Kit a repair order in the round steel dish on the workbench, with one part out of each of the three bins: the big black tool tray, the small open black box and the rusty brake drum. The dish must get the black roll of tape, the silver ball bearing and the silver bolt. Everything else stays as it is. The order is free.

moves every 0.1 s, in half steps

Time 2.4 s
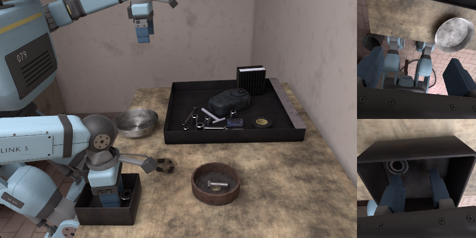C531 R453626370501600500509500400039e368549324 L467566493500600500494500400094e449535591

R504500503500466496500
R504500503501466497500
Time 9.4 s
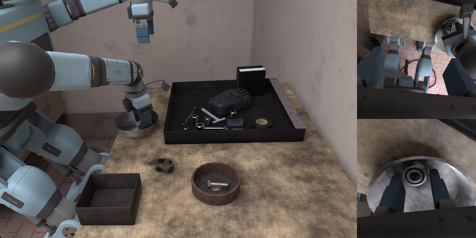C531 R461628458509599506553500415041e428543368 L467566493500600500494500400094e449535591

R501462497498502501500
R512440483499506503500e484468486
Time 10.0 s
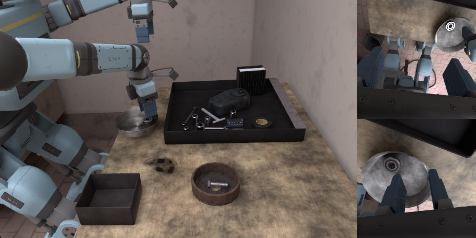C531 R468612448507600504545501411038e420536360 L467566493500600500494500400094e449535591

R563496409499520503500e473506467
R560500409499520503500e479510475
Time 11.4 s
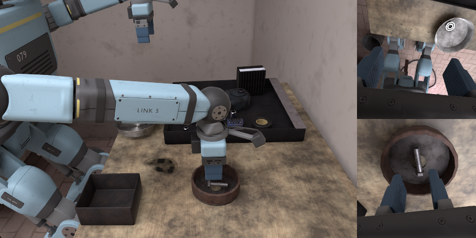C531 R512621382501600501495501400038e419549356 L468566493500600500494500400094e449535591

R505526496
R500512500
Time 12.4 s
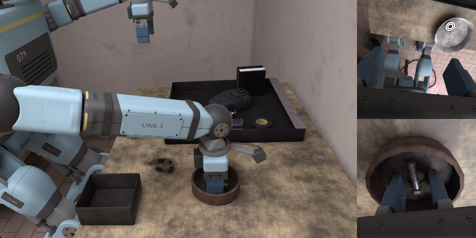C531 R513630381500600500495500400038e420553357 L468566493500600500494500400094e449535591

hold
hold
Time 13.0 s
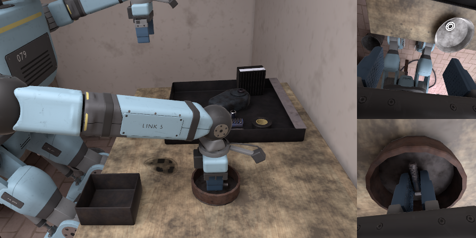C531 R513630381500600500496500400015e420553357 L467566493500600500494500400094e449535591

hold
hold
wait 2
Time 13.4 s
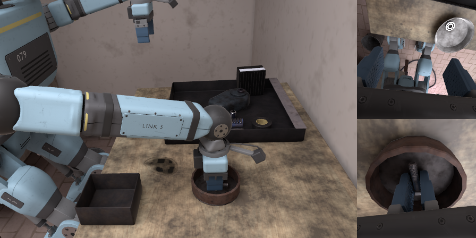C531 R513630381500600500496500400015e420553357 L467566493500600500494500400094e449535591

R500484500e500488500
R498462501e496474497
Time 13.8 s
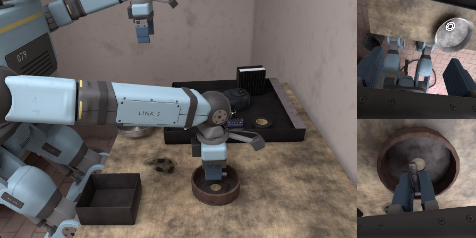C531 R511620383500600500498500400015e419548356 L468566493500600500494500400094e449535591

R463432547500482500500
R446458568500478500500
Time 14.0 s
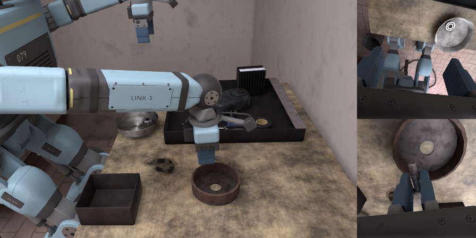C531 R508614387501600500504500400015e417544354 L467566493500600500494500400094e449535591

R440478578501476502500e482476486
R436492582501474502500e487480491
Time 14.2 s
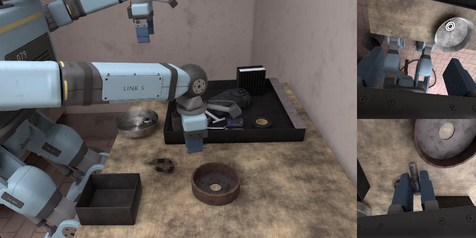C531 R501612396500600500513500401015e414542352 L467566493500600500494500400094e449535591

R435498585501474502500e491484495
R434500583501476502500
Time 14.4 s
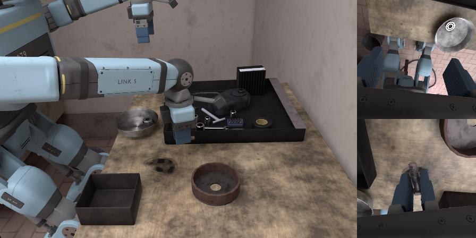C531 R492611407500600500525500403015e413540351 L467566493500600500494500400094e449535591

R436500584500476500500
R436502584500476500500
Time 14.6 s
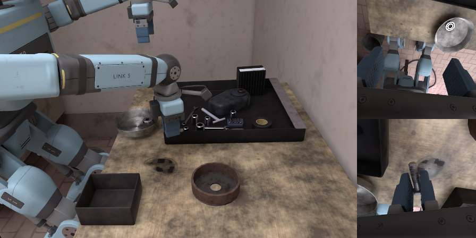C531 R485611417501600500534499406015e413539351 L467566493500600500494500400094e449535591

R435502585501476502500e511490513
R435502585501476502500e516490519
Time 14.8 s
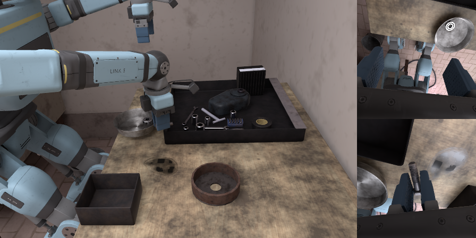C531 R478611426500600500543500410015e414538353 L468566493500600500494500400094e449535591

R436502584500476500500e517488521
R437506582500476500500e521492525
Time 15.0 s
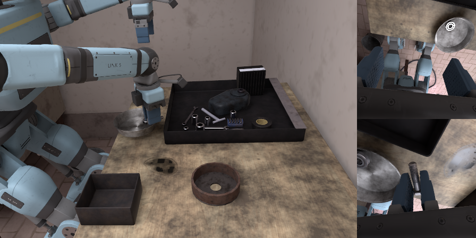C531 R471612435501600500551499414015e416537355 L467566493500600500494500400094e449535591

R440514578501474502500e524498526
R448524567501476502500
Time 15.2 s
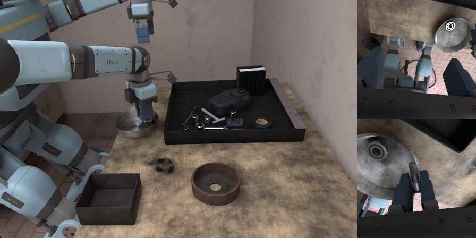C531 R464614444500600500559500419015e419536358 L467566493500600500494500400094e449535591

R467528543500482500500
R485524520500486500500
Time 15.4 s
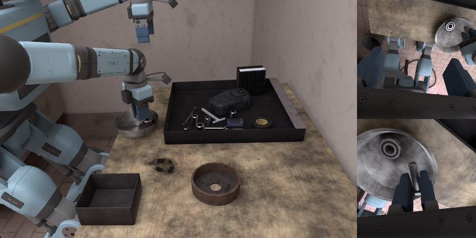C531 R461617447500600499564499423015e422537361 L468566493500600500494500400094e449535590

R494514505
R498506501
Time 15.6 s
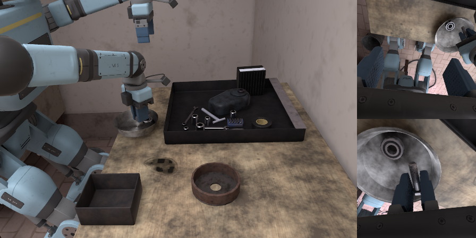C531 R461618448500600500566500425015e422538362 L468566493500600500494500400094e449535591

hold
hold
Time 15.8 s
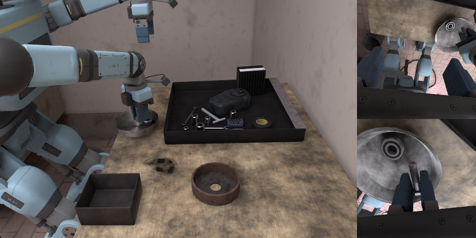C531 R461618448500600500566500425015e422539362 L467566493500600500494500400094e449535591

R500510500
R499520498
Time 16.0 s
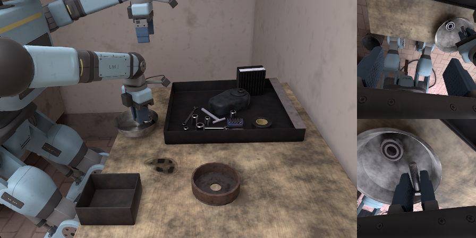C531 R461619448500600500566500424015e423539362 L467566493500600500494500400094e449535591

R501528497
R502530499
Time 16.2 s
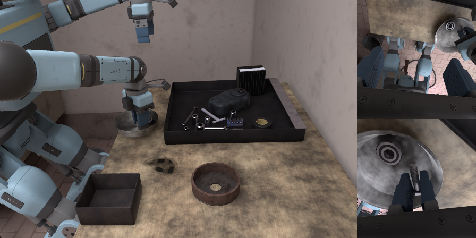C531 R461623448500600500566500424015e423541362 L467566493500600500494500400094e449535591

R500528500
R500522500e504504503
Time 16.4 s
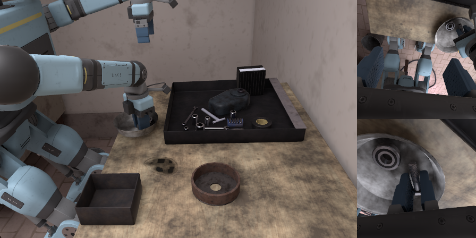C531 R461626448500600500566500424015e424543362 L468566493500600500494500400094e449535591

R500514500
R500508500500500500510
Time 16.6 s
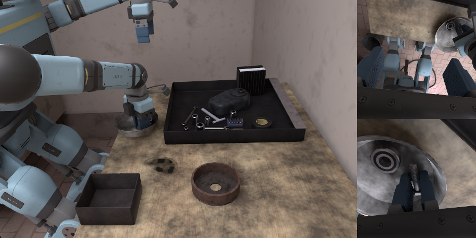C531 R461627448500600500566500424015e424543363 L467566493500600500494500400094e449535591

R500506500500500500509
R500502500
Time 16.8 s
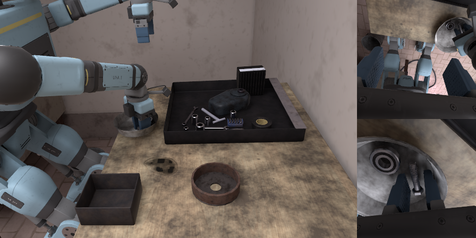C531 R461628448500600500566500424024e424543363 L467566493500600500494500400094e449535591

hold
hold
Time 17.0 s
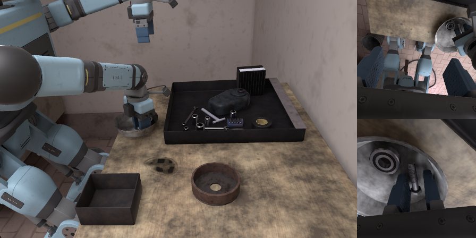C531 R461628448500600500566500424024e424543363 L467566493500600500494500400094e449535591

hold
R500482500
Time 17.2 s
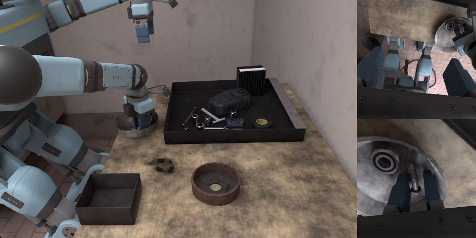C531 R461627448500600500566500424024e424543363 L467566493500600500494500400094e449535591

R502462499
R511436499500504500500
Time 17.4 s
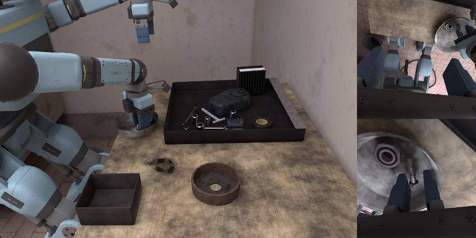C531 R461622447500600500565500424024e423541362 L468566493500600500494500400094e449535591

R525418501502508499540e490460498
R554428501503512496540e496464506
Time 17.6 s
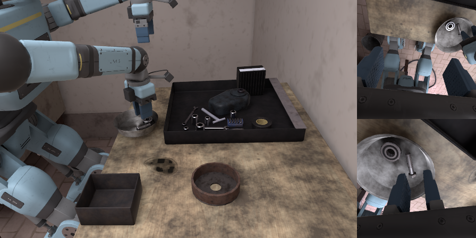C531 R465612448501600501562500422027e422537362 L467566493500600500494500400094e449535591

R583448502505516493540e507484514
R600472500507518492540e518502523
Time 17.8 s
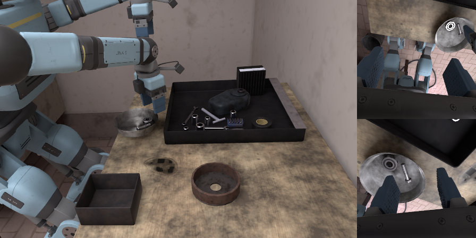C531 R472608448503600502558500419060e423535363 L467566493500600500494500400094e449535591

R606488499508520489527e521508525
R606498499507520488500e523512529
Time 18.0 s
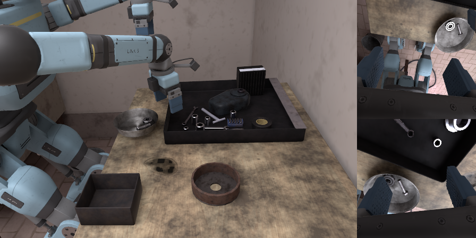C531 R487607448508600505550501414087e425536366 L468566493500600500494500400094e449535591

R607500501506518486500e526514534
R607500501506518484500e527516538
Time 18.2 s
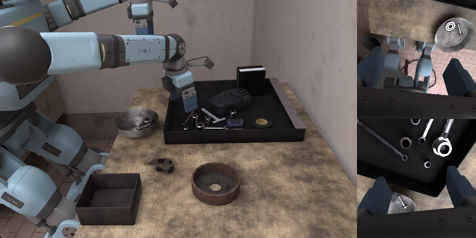C531 R496607448512599507546500411087e428537370 L467566493500600500494500400094e449535591

R609500500506520484500e529520541
R608502499506520486500e528520544
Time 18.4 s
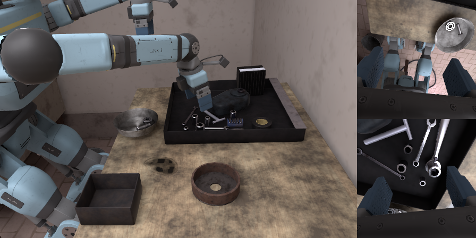C531 R511606448519598508537500407087e431540375 L467566493500600500494500400094e449535591

R608502499506518484500e529516550
R606502499504518485500
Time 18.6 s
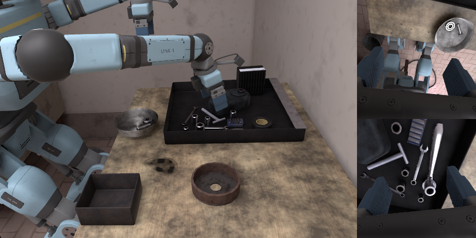C531 R523606448525596508531500405087e435541380 L467566493500600500494500400094e449535591

R607502501504520485500
R608506499503520488500
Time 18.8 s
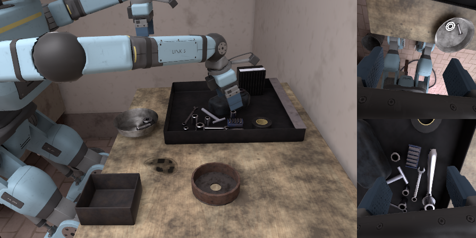C531 R535606448530595508523501403087e438545388 L467566493500600500494500400094e449535591

R606512498502518490500e532536589
R593528499499518494500e529544601
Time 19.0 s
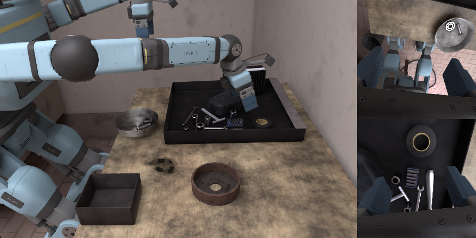C531 R544608447532595507518501402087e442549397 L467566493500600500494500400094e449535591

R580542501498518496500e525556615
R558554501499514498500
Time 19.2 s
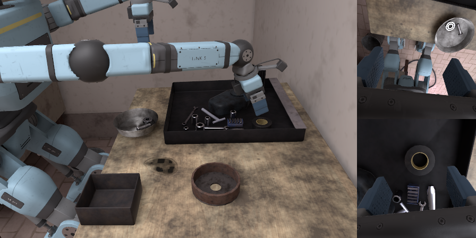C531 R554613447533594504510500401087e445555410 L467566493500600500494500400094e449535590

R533560499499510498500
R515550499498506496500
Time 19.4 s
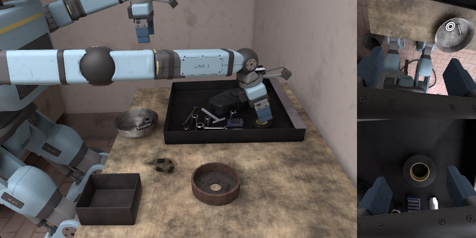C531 R557620447533594503507500400087e446562420 L468566493500600500494500400094e449535590

R504532500
R500516500
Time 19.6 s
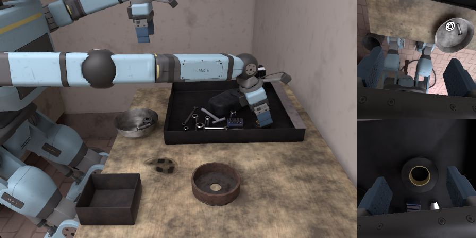C531 R557622447534594502507500400087e446564422 L467566493500600500494500400094e449535591

R500506500500500500500
hold
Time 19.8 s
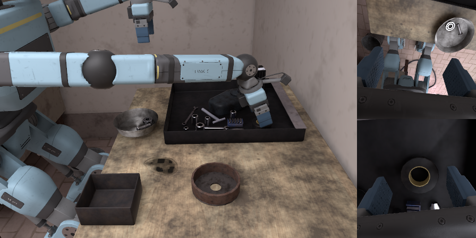C531 R557623447534594502507500400087e446565422 L467566493500600500494500400094e449535591

hold
R500508496
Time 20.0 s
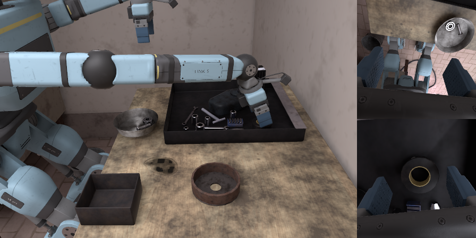C531 R557623447534594502507500400087e446565422 L467566493500600500494500400094e449535591

R501516493
R499520494
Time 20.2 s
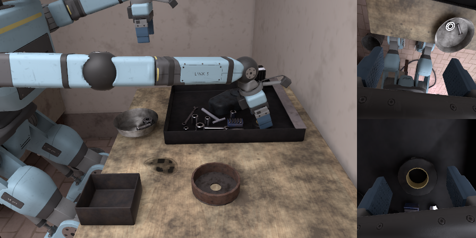C531 R557625446534594502507500400087e445566422 L467566493500600500494500400094e449535591

R499520498
R501518497
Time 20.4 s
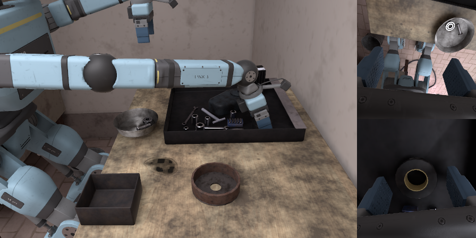C531 R557627446534594502507500400087e445567422 L467566493500600500494500400094e449535591

R500516500
R500510500
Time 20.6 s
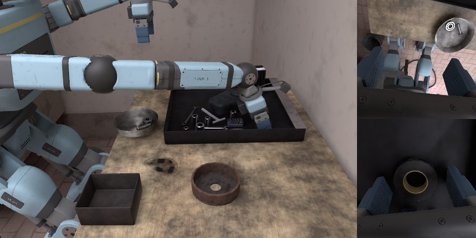C531 R557628446534594502507500400087e445568423 L467566493500600500494500400094e449535590

hold
hold
R500500500500500500462
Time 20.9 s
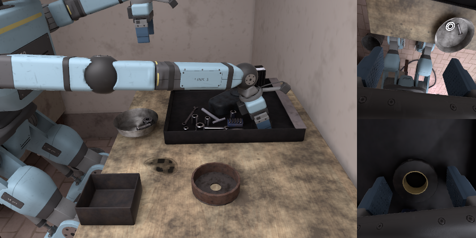C531 R557629446534594502507500400087e445569424 L467566493500600500494500400094e449535590

hold
hold
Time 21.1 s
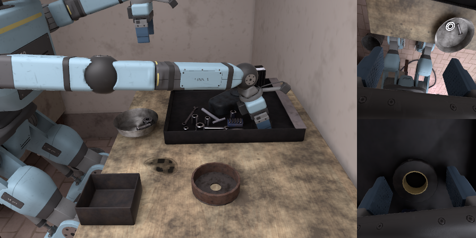C531 R558629446534594502507500400074e445569424 L467566493500600500494500400094e449535590

hold
hold
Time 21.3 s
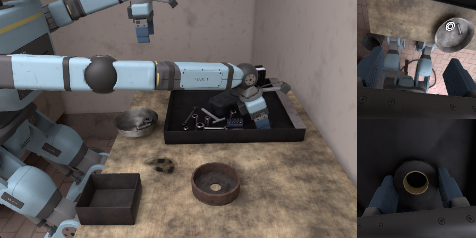C531 R557629446534594502507500400062e445569424 L467566493500600500494500400094e449535591

hold
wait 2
R500482500
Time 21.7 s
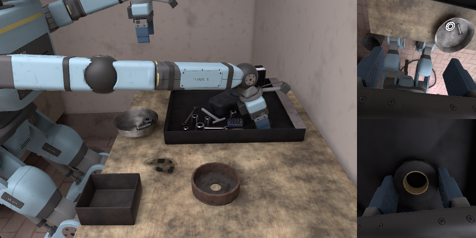C531 R557629446534594502507500400062e445569424 L467566493500600500494500400094e449535591

R498460501
R494430501
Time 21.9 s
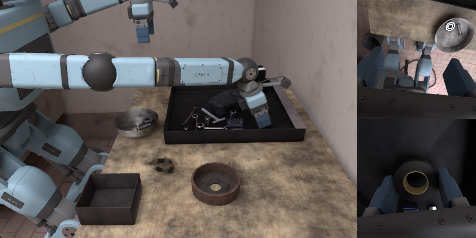C531 R557623446534594502507500400062e445566421 L468566493500600500494500400094e449535591

R485412501e499430443
R460424504500502500500
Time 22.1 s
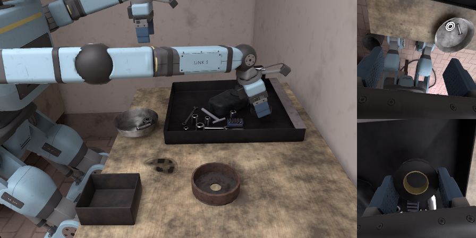C531 R555613446535594502506500400062e445559415 L468566493500600500494500400094e449535591

R436448505
R416468505501502502500
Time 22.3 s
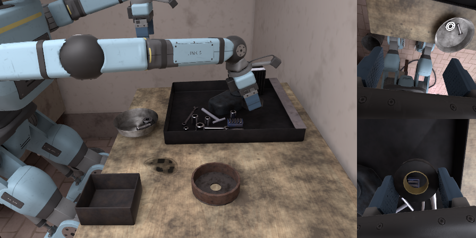C531 R547608447535594501505499400062e443551404 L467566493500600500494500400094e449535591

R401482506501504502500e467442405
R391494509501506502500e467446418
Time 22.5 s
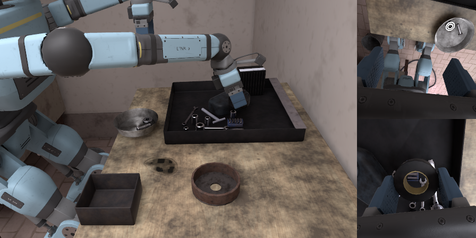C531 R535606448535594501503500400062e440544393 L468566493500600500494500400094e449535591

R387498510501506502500e465454428
R389502509501506502500e465462437
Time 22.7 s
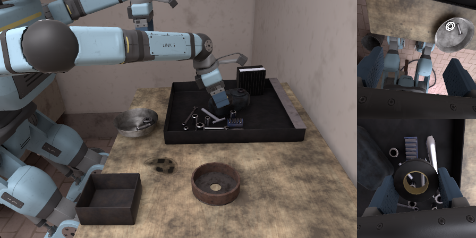C531 R523606449535594500501500400062e436539385 L467566493500600500494500400094e449535591

R389504509501506502500e468468447
R389502509501506502500e468470453
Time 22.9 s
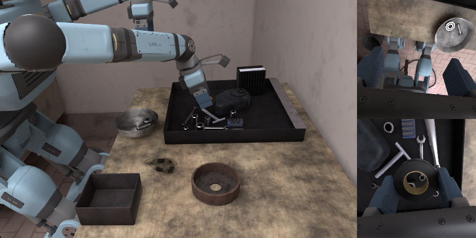C531 R511606450535594500499500400062e432535379 L468566493500600500494500400094e449535591

R389500509499506503500e471474459
R389500509499506503500e474478464
